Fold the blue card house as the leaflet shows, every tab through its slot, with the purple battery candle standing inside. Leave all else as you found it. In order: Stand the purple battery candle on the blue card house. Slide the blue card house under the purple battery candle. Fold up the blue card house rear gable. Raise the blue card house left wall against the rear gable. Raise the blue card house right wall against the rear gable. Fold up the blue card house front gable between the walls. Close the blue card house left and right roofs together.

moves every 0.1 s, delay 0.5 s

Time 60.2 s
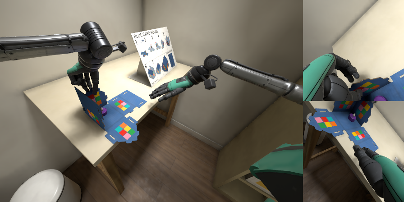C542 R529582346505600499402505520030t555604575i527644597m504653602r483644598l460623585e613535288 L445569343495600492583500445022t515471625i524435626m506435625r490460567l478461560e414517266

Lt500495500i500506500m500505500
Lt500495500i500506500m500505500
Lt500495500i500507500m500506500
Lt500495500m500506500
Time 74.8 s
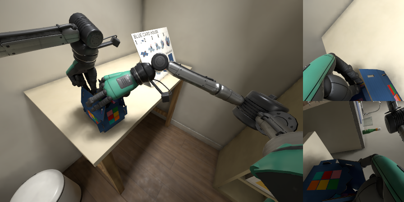C542 R464567326442577526439479424096t515491624i524600626m506604625r490540566l479539559e584552312 L446569342512597479582478447000t515461624i524450625m506448625r490457556l478458551e414521267

Rt500499500
hold
hold
hold
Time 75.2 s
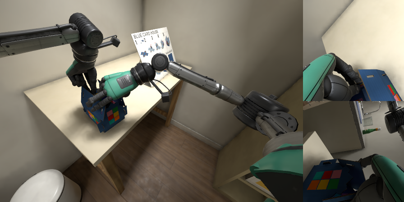C542 R464567326442577526439479424096t515491624i524601626m506604625r490540566l479539559e584552312 L446569342512597479582478447000t515461624i524449625m506448625r490456556l478458551e414521267

hold
Rt501501500
hold
hold
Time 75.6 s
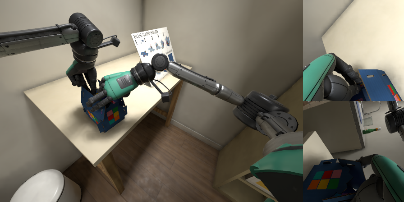C542 R464567326442577526439479424096t515490624i524603625m506604625r490540566l479539559e584552312 L446569342512597479582478447000t515461624i524449625m506448625r490456556l478458551e414521267

hold
Rt500501500 Lt504480492m500504498
Rt499501500 Lt502488496i498505498m500502499
L501501499t500498500i500501500m500501500
Rt499502500 L500499500t500501500i500499500m500499500
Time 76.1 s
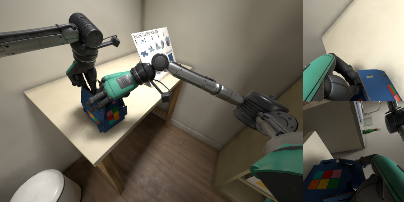C542 R464567326442577526439479424096t516490623i524603625m506604625r490540566l479539559e584552312 L446569342512597479582478447000t515461624i524450625m506448625r490456556l478458551e414521267

Rt499501500 L500498500t500501500i500499500m500499500
Rt500499499 L500492500t500502499i500498499m500498499
Rt500497498 L498478501i500497500m500497500e502488498
Rt500499501i500498501m500495500 L495467498501502500500t500506500i500489500m500492500r500502502l500501502e498482494
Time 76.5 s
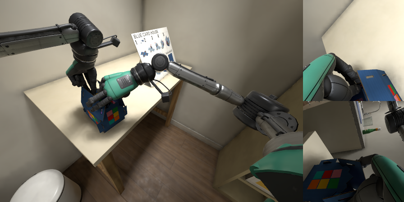C542 R464567326442577526439479424096t515491623i524603625m506604625r490540566l479539559e584552312 L446569342512597478582478447000t515462625i524449625m507447625r490456556l478458551e414521267

Rt500507503i500496501m500497500r500500499 L492465491503507500500t500505500i500491500m500494501r500501504
R500499499501500499500t500515505i499492502m500495501r500500497l500501498 L489468482504511499500i500494500r500502507l501502505
R499499499502501498500t501520504i499490502m500493501l501500497 L486475474505514499500t500501500r500500505l502503504
R499499499503501498500i499492502r500500497l501500497 L484482469506516499500t500503500i500497500m499496500r500501503l501502505
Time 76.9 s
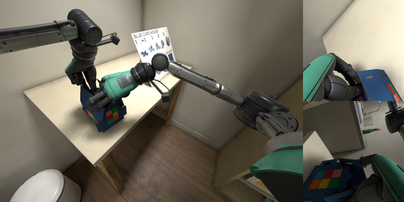C542 R464567326442577526439479424096t515490622i524603625m506604625r490540566l479539559e584552312 L445565342512597478582478447003t515464624i524447625m507445625r490456556l478458551e414518266

R499499499503500498500t500510501i500492501m500495500r500500497l501501497 L483487466506517499500t500508500i500491500m500491500r500500502l500501504
R500498499502500498500t499505500i500491501m500497500r500500497l501500498 L481490464505518499500t500514500i500486500m500486500r500500502
R500498499502500498500i500491500r500500497l500500498 L477495460504518500500t500517500i500483500m500483500r500500502e465505452
Rt500505500m500498500r500500497l500500498 L473499457504517501500t500518500i500482500m500482500
